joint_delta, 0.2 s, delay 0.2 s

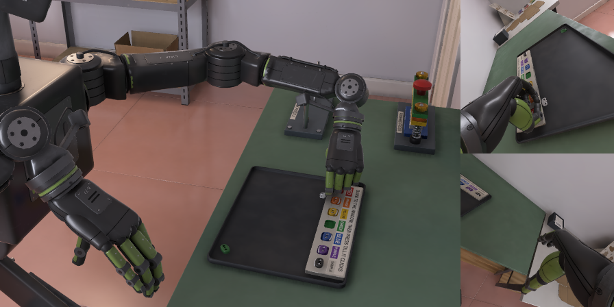R joints 114 72 -75 127 -92 95 -125, 384 -273 211, 0 0 -100, 100 0 0, 96, tips 15 -12 123, 21 106 124, 4 106 125, -13 107 122, -28 104 102. L joints 89 41 -92 48 129 -80 -76, 577 290 13, -7 -3 -100, -19 98 -2, 0, tips 18 -40 107, 20 -53 108, 7 -44 69, -10 -41 60, -21 -40 55. Torso joints 247. Base. Camera 745 -843 789, -28 81 -52, 94 33 0

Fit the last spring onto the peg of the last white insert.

L500500500501500501501501t500497498i500503498m500500500r500500500l500500500 B500500500
